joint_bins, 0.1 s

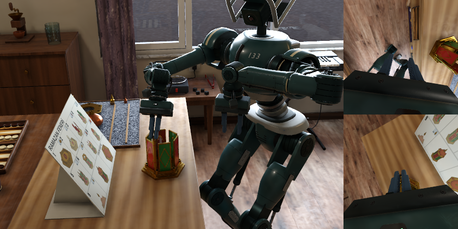R joints 74 16 -66 89 -120 76 -157, 562 38 181, 42 39 -82, 69 -73 0, 7. L joints 112 55 -101 129 -75 88 -71, 338 192 197, 0 0 -100, 60 -80 0, 40. Torso joints 344. Base. Camera 1233 1194 880, -49 -76 -42, -83 56 -3

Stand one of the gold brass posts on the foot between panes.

128 129 128 129 128 128 128 0 128 128 128 128 128 128 128 93 128 128 128 128
